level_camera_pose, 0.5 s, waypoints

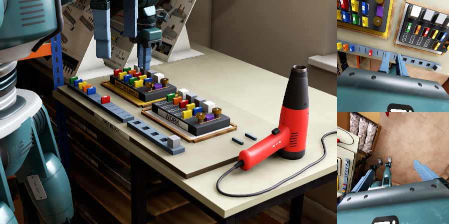R -76 242 844, 0 100 0, -26 0 -96, 110. L -69 538 1603, -4 100 4, 58 5 -81, 18. Base. Camera 1491, 0 40 92, 100 -1 0
R481560461500600500474500404110 L483635651496600504558505419018 B500500500

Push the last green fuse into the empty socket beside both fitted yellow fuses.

R481561461 L445635683492599508558511419018
